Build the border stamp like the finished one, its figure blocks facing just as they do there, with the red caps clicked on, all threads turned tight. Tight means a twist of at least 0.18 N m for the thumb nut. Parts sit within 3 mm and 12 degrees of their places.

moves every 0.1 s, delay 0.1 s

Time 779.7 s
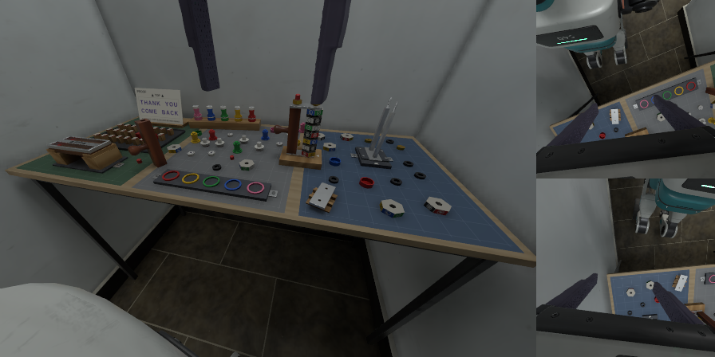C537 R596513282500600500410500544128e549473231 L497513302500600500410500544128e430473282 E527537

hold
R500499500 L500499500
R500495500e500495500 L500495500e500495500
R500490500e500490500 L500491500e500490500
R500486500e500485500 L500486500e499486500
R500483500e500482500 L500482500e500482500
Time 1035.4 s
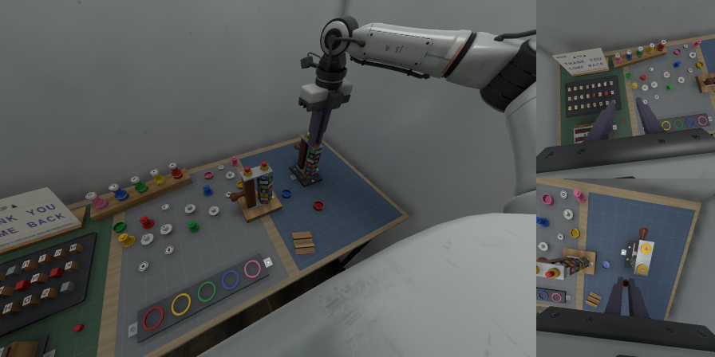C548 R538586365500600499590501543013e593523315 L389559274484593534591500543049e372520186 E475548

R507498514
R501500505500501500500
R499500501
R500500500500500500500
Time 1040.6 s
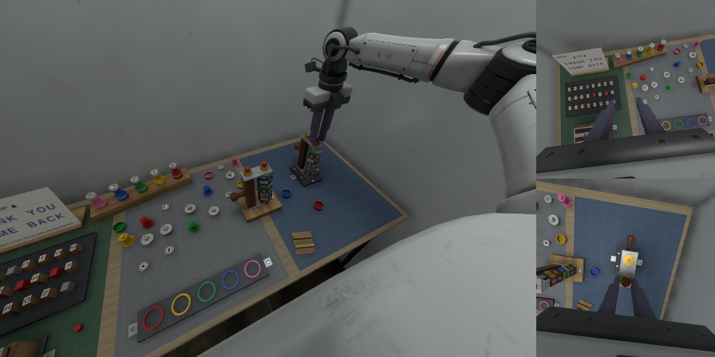C548 R541592373500600500590500543026e591525317 L389559274484593534591500543049e373520186 E475548

R500489500
hold
hold
hold
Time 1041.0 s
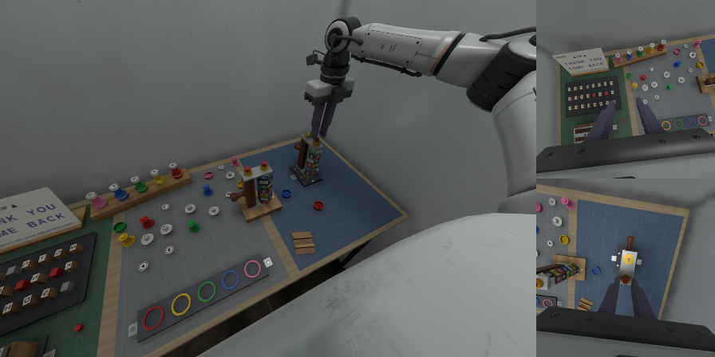C548 R541588373500600500590500543026e591523316 L389559274484593534591500543049e373520186 E475548

hold
R500500500500500500474
hold
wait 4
R500501500
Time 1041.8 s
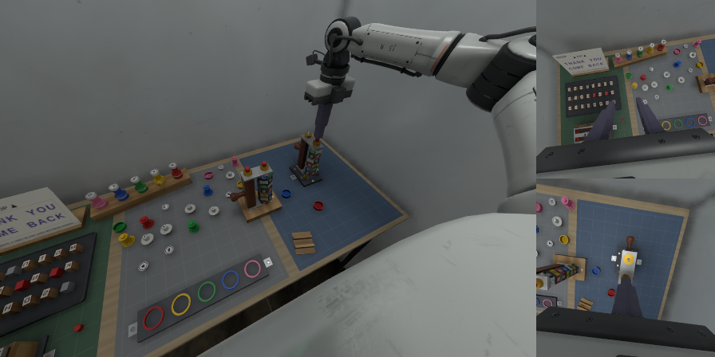C548 R541588373500600500590500543000e590523317 L389559274484593534591500543049e373520186 E475548

R500503500
R500506500
R500509500
R500511500
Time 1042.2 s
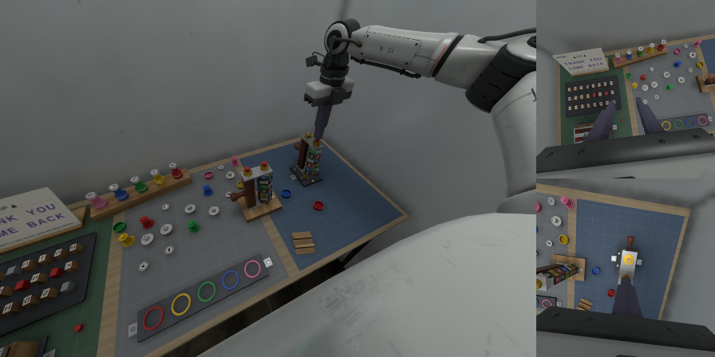C548 R541590373500600500590500543000e591524317 L389559274484593534591500543049e373520186 E475548

R500516500e500501500
R500521500
R500526500
R500531500
